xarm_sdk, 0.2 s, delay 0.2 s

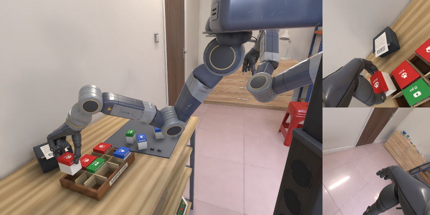R 533 -64 1058, 0 0 -100, 100 0 0, 96, tips 15 -12 123, 21 106 124, 4 106 125, -13 107 122, -28 104 102. L 42 720 896, -24 10 -97, -37 -93 0, 53, tips 15 -11 125, 24 -79 125, 6 -79 125, -10 -42 56, -22 -41 51. Base. Camera -450 377 1259, 93 4 -37, 2 -100 -5
right.set_servo_cartesian([532.5, -64.1, 1058.3, -179.9, 0.2, 90.0])
right.set_gripper_position(850)
right.move_thumb(14.9, -12.0, 123.1)
right.move_index(21.1, 105.6, 124.2)
right.move_middle(3.9, 106.3, 125.3)
right.move_ring(-12.6, 106.7, 121.6)
right.move_little(-28.2, 104.4, 102.2)
left.set_servo_cartesian([41.7, 719.9, 896.1, -180.0, 14.9, -21.9])
left.set_gripper_position(469)
left.move_thumb(15.4, -11.1, 124.6)
left.move_index(24.0, -79.0, 125.2)
left.move_middle(6.4, -79.1, 125.2)
left.move_ring(-10.0, -42.1, 56.1)
left.move_little(-21.7, -41.4, 51.2)
base.move(0.0, 0.0, 0.0)

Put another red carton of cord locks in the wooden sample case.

right.set_servo_cartesian([532.5, -63.9, 1058.3, -179.9, 0.1, 90.0])
left.set_servo_cartesian([43.1, 719.9, 893.2, -180.0, 15.1, -21.4])
left.set_gripper_position(339)
left.move_thumb(16.0, -19.6, 123.6)
left.move_index(23.3, -74.4, 124.8)
left.move_middle(6.3, -75.0, 124.4)
left.move_ring(-10.5, -41.7, 56.6)
left.move_little(-21.1, -40.6, 51.8)
base.move(0.0, -0.2, 0.0)
